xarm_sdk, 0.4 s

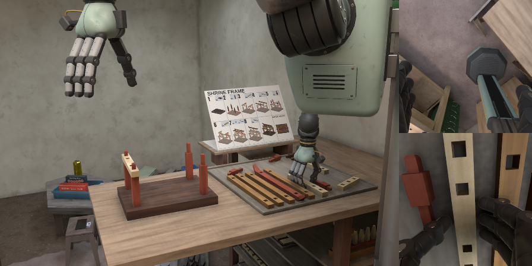R 203 -484 26, 0 0 -100, 63 77 0, 34, tips 0 -27 145, 23 25 147, 0 25 147, -23 24 147. L 429 315 486, 0 0 -100, 0 -100 0, 126, tips 0 76 145, 23 -74 147, 0 -74 147, -23 -74 147. Base. Camera -62 863 559, 46 -86 -24, -89 -46 -3
right.set_servo_cartesian([203.1, -483.7, 26.2, -180.0, 0.2, 140.6])
right.set_gripper_position(231)
right.move_thumb(0.0, -27.2, 145.1)
right.move_index(23.0, 24.7, 146.7)
right.move_middle(0.0, 24.8, 146.6)
right.move_ring(-23.0, 24.4, 146.7)
left.set_servo_cartesian([428.7, 315.1, 485.6, 180.0, 0.1, 0.0])
left.set_gripper_position(850)
left.move_thumb(0.0, 75.7, 144.9)
left.move_index(23.0, -74.1, 146.5)
left.move_middle(0.0, -74.1, 146.5)
left.move_ring(-23.0, -74.1, 146.5)
base.move(0.0, 0.0, 0.0)

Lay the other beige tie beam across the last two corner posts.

right.set_servo_cartesian([203.7, -483.5, 25.8, -180.0, 0.2, 140.4])
right.set_gripper_position(149)
right.move_thumb(0.0, -20.6, 145.1)
right.move_index(23.0, 17.9, 146.7)
right.move_middle(0.0, 18.3, 146.6)
right.move_ring(-23.0, 17.7, 146.7)
left.set_servo_cartesian([428.8, 314.9, 485.6, 180.0, 0.1, 0.0])
base.move(0.1, 0.0, 0.0)
